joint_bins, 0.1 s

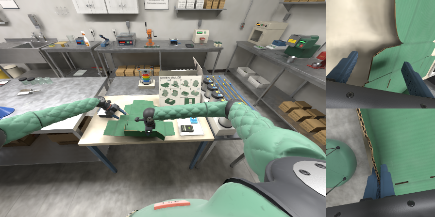R joints 60 38 -87 115 62 -77 -2, 617 -40 65, 3 15 -99, 98 -20 0, 3. L joints 74 39 -98 78 117 -55 -166, 856 151 65, -11 -56 -82, -15 -81 57, 80. Torso joints 805. Base. Camera 145 -22 768, 69 -20 -69, -27 -96 0

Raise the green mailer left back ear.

128 128 128 128 128 128 128 0 126 126 127 127 127 130 129 185 129 128 128 128
